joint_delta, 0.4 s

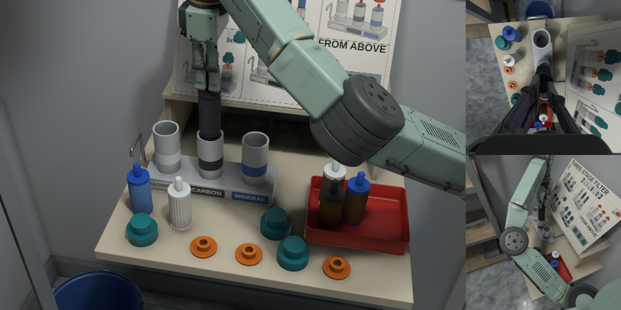R joints -48 120 75 74 63 111 137, 745 39 263, 0 0 -100, 13 -99 0, 12. Torso joints 558. Base. Camera 398 799 791, 28 -71 -65, -93 -38 1

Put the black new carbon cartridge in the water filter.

R495493501514503492495497 B500500500
